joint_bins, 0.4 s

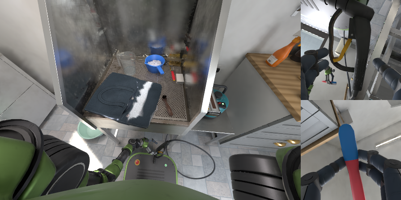R joints -78 -44 28 -50 -103 158, 159 -674 659, 61 -11 78, -24 92 32, 13, tips 0 -14 144, 12 17 146, -12 15 146. L joints -16 -14 63 87 -34 153, 272 -27 369, -22 -86 -45, 94 -7 -33, 77, tips 0 48 145, 12 -47 147, -12 -47 147. Torso joints 376. Base. Head 5 55. Camera 103 4 1371, 57 5 -82, 9 -100 0

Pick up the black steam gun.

128 128 128 128 128 128 0 128 128 128 128 128 128 128 128 128 122 131 123 135 133 124 158 128 128 128 128 128 128 128 128 128 128 128 128 128 128 128
